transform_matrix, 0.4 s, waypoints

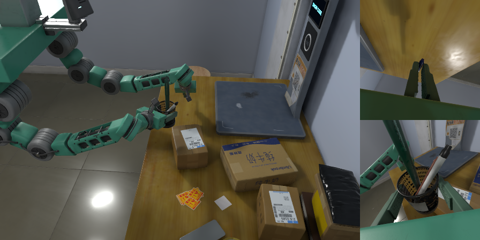R 534 -59 239, 45 83 -31, 88 -48 0, 75. L 599 305 61, 4 48 -87, -100 0 -5, 9. Base. Camera 659 -985 963, -6 77 -64, 100 7 0
right matrix: 0.150 0.878 0.455 0.534 0.273 -0.479 0.834 -0.059 0.950 -0.001 -0.312 0.239; gripper: 0.075
left matrix: 0.027 -0.999 0.042 0.599 -0.876 -0.003 0.483 0.305 -0.482 -0.050 -0.875 0.061; gripper: 0.009
base: 0.000 0.000 0.000

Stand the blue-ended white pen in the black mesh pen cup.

right matrix: 0.150 0.878 0.455 0.534 0.272 -0.480 0.834 -0.060 0.950 -0.001 -0.311 0.239; gripper: 0.070
left matrix: 0.257 -0.930 0.264 0.570 -0.933 -0.168 0.318 0.206 -0.251 -0.328 -0.911 0.163; gripper: 0.000
